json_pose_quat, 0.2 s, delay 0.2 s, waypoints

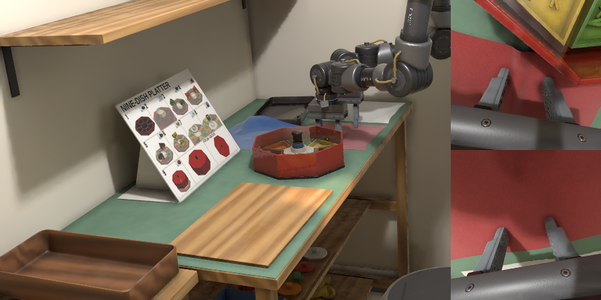R 362 -126 13, 0 0 -100, 99 -12 0, 51. L 383 50 13, 0 0 -100, 99 -12 0, 46. Base. Camera -71 2077 695, 35 -88 -31, -94 -33 -10
{"right": {"position": [0.362, -0.126, 0.013], "rotation": [0.000, 0.748, 0.663, 0.000], "gripper": 0.051}, "left": {"position": [0.383, 0.050, 0.013], "rotation": [0.000, -0.747, -0.664, -0.002], "gripper": 0.046}, "base": [0.000, 0.000, 0.000]}

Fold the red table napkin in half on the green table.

{"right": {"position": [0.362, -0.126, 0.010], "rotation": [-0.002, 0.748, 0.663, 0.000], "gripper": 0.045}, "left": {"position": [0.383, 0.050, 0.010], "rotation": [-0.002, -0.748, -0.664, -0.003], "gripper": 0.045}, "base": [0.000, 0.000, -0.001]}
